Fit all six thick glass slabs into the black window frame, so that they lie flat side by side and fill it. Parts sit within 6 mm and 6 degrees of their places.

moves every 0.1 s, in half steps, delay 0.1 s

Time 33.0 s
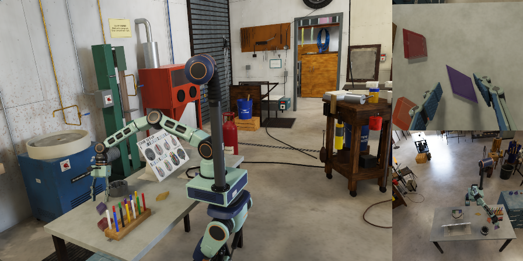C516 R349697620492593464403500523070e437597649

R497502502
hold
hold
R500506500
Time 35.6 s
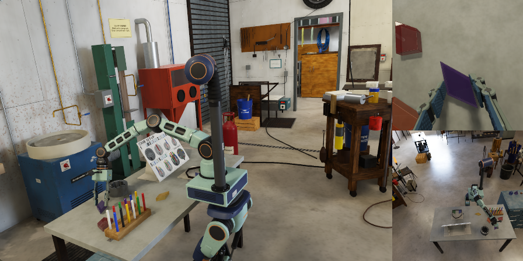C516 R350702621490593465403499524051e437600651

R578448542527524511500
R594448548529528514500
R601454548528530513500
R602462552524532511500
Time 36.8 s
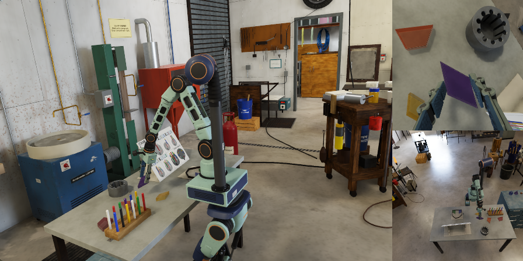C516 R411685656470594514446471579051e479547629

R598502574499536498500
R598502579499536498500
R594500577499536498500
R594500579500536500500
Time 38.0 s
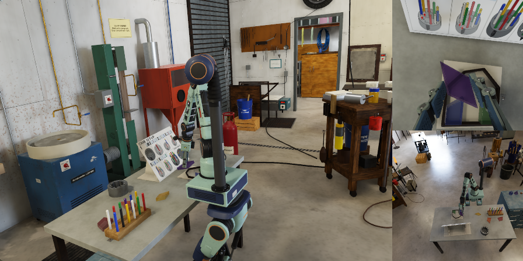C516 R470688707484595527520476595051e504548645

R563530569485530524500
R557530563486526526500
R551526555488522522500
R537518541491518516500
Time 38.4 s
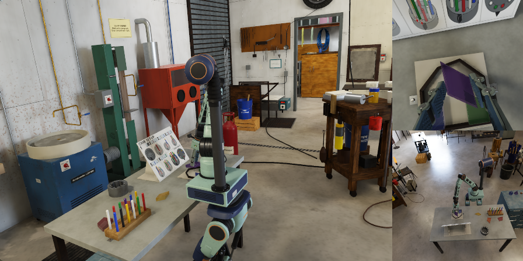C516 R484694723473594521544492590051e526558660

R521512524494512509500
R511506512498506504500
hold
hold
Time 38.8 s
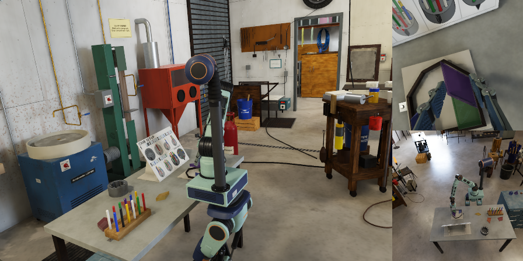C516 R490697729467593519552501585051e536565664

R499498498
hold
R498500501
R497504502
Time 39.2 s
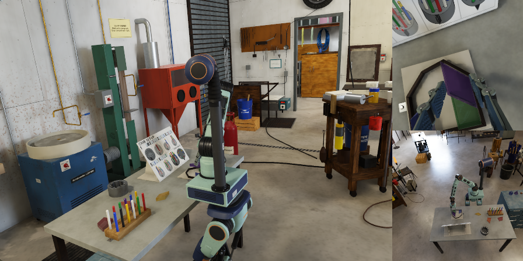C516 R490697729468593520552500585051e535565664

R496508501
R497508499
R500508500
R501510502
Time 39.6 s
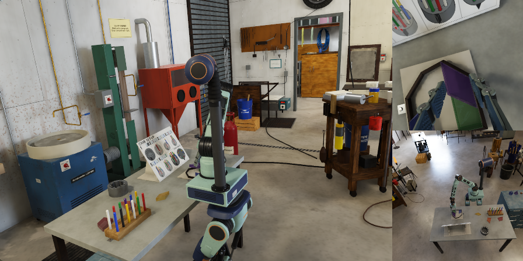C516 R489699729468593519552500585051e535566665

R500510500500498500500
R500510500
R500510500
R500510500
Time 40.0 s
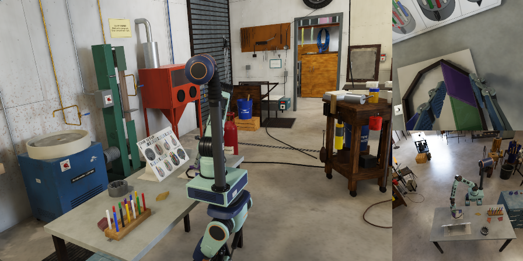C516 R489701729467593519552500586051e535567667

R499510498
R499508498
R500506500
R500506500
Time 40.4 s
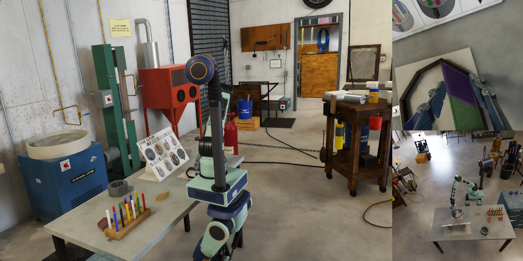C516 R489703729467593519552500586051e535569668

hold
hold
R502502499500500500510
R502502499500500500507
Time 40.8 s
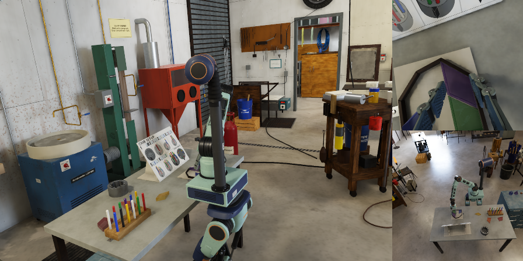C516 R489704729467593519552500586052e535569668

R500500500
hold
hold
hold
R498492497500502500500
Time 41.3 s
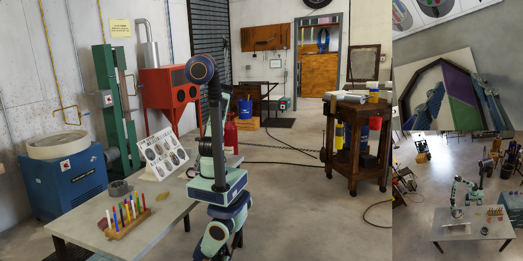C516 R489704729467593519552500586059e536569668

R496484491499504498500
R485472474499510496500
R472462458500518493505
R458456437501528490500
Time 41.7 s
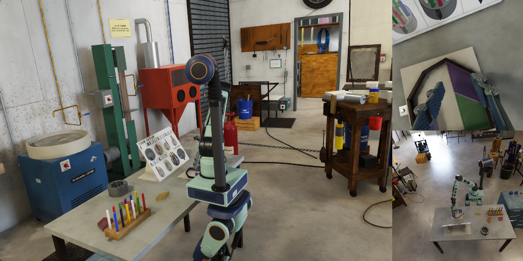C516 R487700725470593520556500583059e532565666

R450456421501534490500
R447462417499534491500e391440419
R451468420497534492500e407456422
R450474418495534496500
